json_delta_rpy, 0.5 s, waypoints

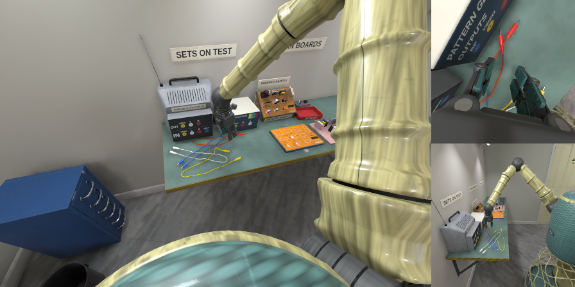R 701 -308 67, 5 -24 -97, -97 -24 0, 44. Camera 128 -28 616, 67 -24 -70, -34 -94 0

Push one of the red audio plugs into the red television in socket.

{"arm": {"position": {"x": 1.0, "y": -0.9, "z": -7.6}, "rotation": {"roll": 0.2, "pitch": -0.4, "yaw": -0.3}}}
